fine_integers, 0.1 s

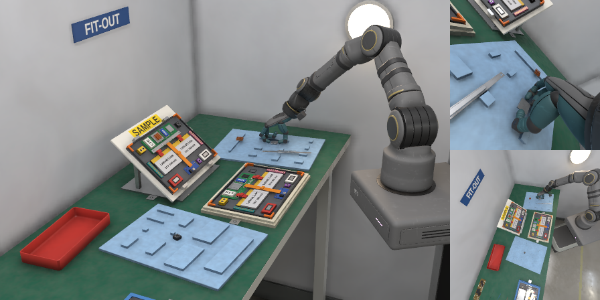R 312 -434 6, 2 6 -100, 91 -41 -1, 14, tips 14 21 90, 14 58 91, 6 36 63. Base. Camera 716 1253 764, -13 -90 -41, -99 15 -3
31202,-43402,559,-26070,-16773,-825,1393,1376,2055,8998,1428,5793,9135,566,3622,6263,0,0,0

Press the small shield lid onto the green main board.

31198,-43392,547,-26067,-16772,-830,1300,1389,2200,9031,1423,5602,9144,566,3628,6290,6,8,0
